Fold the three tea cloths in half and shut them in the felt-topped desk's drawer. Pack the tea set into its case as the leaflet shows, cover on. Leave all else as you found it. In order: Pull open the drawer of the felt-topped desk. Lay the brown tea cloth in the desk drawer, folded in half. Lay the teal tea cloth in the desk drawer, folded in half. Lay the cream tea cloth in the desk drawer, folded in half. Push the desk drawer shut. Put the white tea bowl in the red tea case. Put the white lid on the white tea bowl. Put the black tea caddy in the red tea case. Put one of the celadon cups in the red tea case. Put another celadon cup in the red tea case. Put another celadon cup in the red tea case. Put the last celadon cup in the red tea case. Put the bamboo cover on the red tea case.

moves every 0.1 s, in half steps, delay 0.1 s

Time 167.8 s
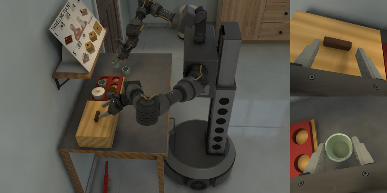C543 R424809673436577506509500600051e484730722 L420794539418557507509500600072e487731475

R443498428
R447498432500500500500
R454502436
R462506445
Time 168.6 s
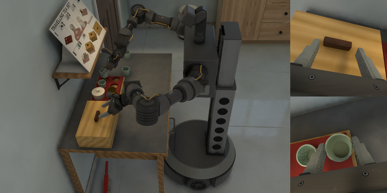C543 R407811649437577506509500600051e472733697 L420794539418557507509500600072e487731475

R500508491
hold
hold
R500498500
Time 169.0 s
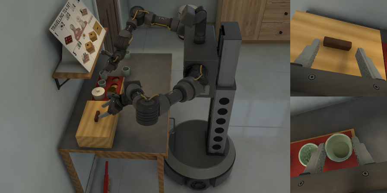C543 R406813647436577506509500600051e471734695 L420794539418557508509500600072e487732475

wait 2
R500502500
R502506499
R502512499
R502514499
R500516500
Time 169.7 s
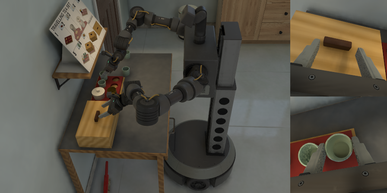C543 R407814647436577506509500600051e471736695 L420794539418557508509500600072e487732475

R500516500
R500516500
R500514500
R501512502
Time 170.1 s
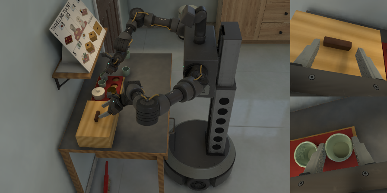C543 R407818647436577506509500600051e470738695 L420794539418557508509500600072e487732475

R501508502
hold
R500502500
hold
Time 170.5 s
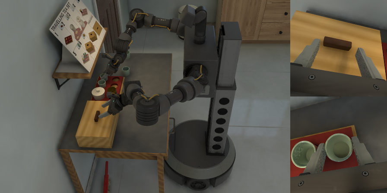C543 R407819647436577506509500600051e470739695 L420794539418557508509500600072e487732475

hold
R500500500500500500506
hold
hold
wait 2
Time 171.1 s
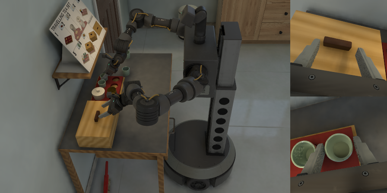C543 R407819647436577506509500600057e470739695 L420794539418557508509500600072e487732475

R502492499
R504486500
R509474500
R514466502
R525460506
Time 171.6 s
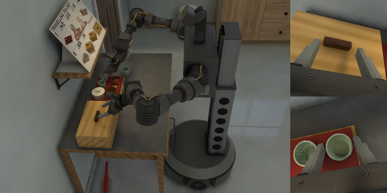C543 R408816647436577506509500600057e471736696 L420794539418557508509500600072e487732475

R537464513e512464516
R555474522e515468526
R571486532e517474536
R584496542e521464534
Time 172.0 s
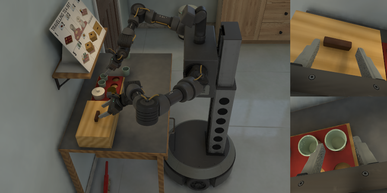C543 R415810649436577506509500600057e473731699 L420794539418557508509500600072e487732475

R593502546500502500500e522458527
R599504548e521456521
R598506546e521450507
R588506544e518458505
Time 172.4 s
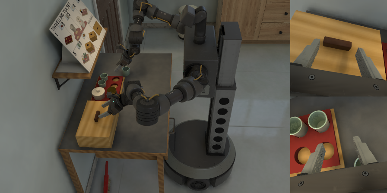C543 R432809658435576506509501600057e477723705 L420794539418557508509500600072e487732475

R576506539e512470503
R556504529e507484501
R536502518e504490498
R518502509e502496499 Le497490504
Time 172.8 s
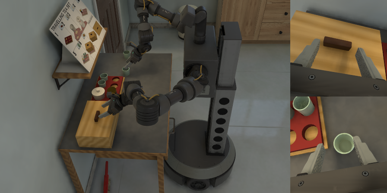C543 R447810665435576506509501600057e480717706 L420794539418557508509500600072e487732475

Re500498500
hold
hold
R497502499500500500507
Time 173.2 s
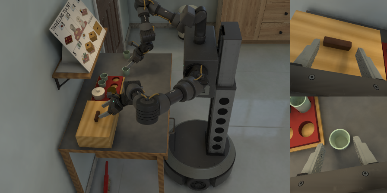C543 R450810666436577506510500600057e480717705 L420794539418557508509500600072e488730476

R497508499
R494514501
R490520503
R486524502
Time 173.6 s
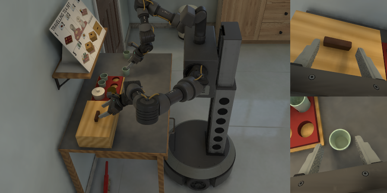C543 R448813666436576506509500600064e479719706 L420794539418557508509500600072e488730476

R484528503
R483528502500498500500
R484528503
R486526502
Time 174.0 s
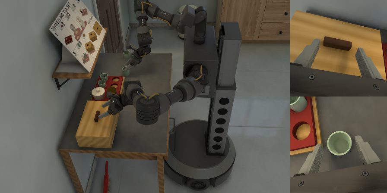C543 R445818667436577506509500600064e478726709 L420794539418557508509500600072e488730476

R487522502
R491516500
R494510501
hold
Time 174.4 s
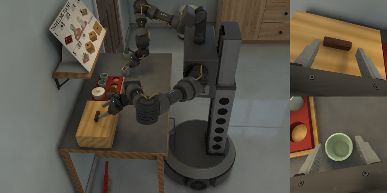C543 R443822667436577506509500600064e477730710 L420794539418557508509500600072e488730476

hold
hold
R500500500500500500497
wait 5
R502500499500500500497
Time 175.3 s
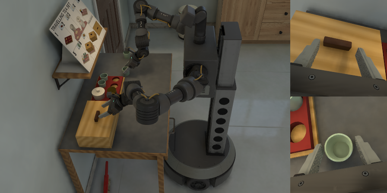C543 R443822667436577506509500600061e477730710 L420794539418557508509500600072e488730476

hold
R500498500500500500497
hold
R500500500500500500497
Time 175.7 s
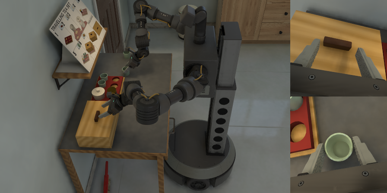C543 R443822667436577506509500600055e477730710 L420794539418557508509500600072e488730476

hold
R500500500500500500497
hold
R500500500500500500497
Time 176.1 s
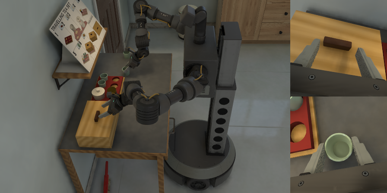C543 R443822667436577506509500600050e477730710 L420794539418557508509500600072e488730476

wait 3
R500492500
R500484500
R500472500
R502462499e511460495
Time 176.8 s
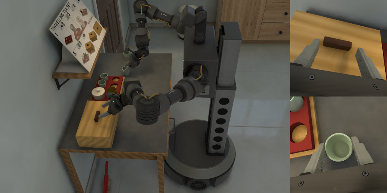C543 R443820667436577506509500600050e478728710 L420794539418557508509500600072e488730476

R497454493
R492454484
R484464466
R475474452
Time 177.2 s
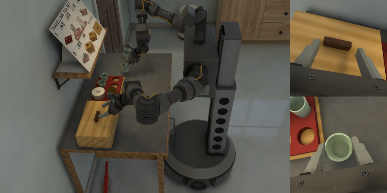C543 R442813666436577505509500600050e480721709 L420794539418557507509500600072e487730476

R466486434
R461494423
R459500415
R460502417e480506417
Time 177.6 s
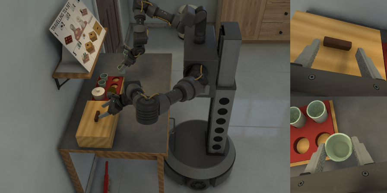C543 R436809654436577506509500600050e476719698 L420794539418557507509500600072e487730476

R461502419
R464502424
R471506436
R480510450
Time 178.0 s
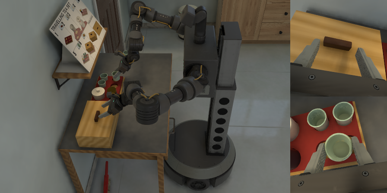C543 R427810636436577506509500600050e472722680 L420794539418557507509500600072e487730476

R489512463
R496512473
R499510485
R500508491
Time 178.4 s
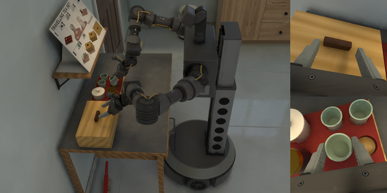C543 R425813629436577506509500600050e471725674 L420794539418557508509500600072e487730476

hold
R499500498
hold
hold
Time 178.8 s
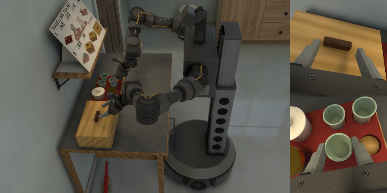C543 R425813628436577506509500600050e471725674 L420794539418557508509500600072e487730476

hold
R501502502
R501506502
R501512502
R500514500
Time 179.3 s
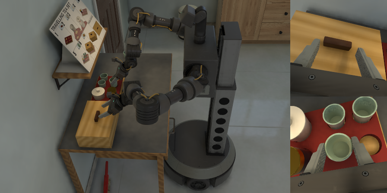C543 R425814628436577506509500600050e471725674 L420794539418557508509500600072e487730476

R500514500
R502516499500502500500
R502516499
R500516500
